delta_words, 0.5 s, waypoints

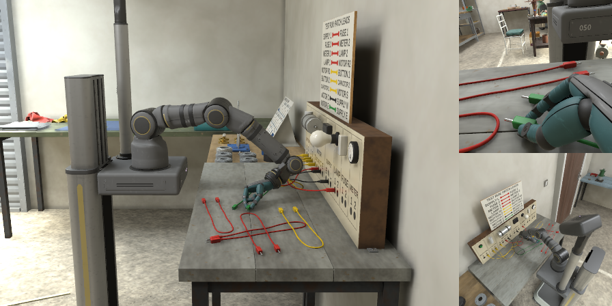R 64 486 1460, -26 64 -72, -94 0 34, 0, tips 14 31 104, 14 48 105, 4 34 54. Base. Camera 499, 0 21 98, 100 0 0

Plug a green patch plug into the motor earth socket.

R right 46 up 69 away 46 ccw 26 tipleft 4t503530483i506471483m500500500
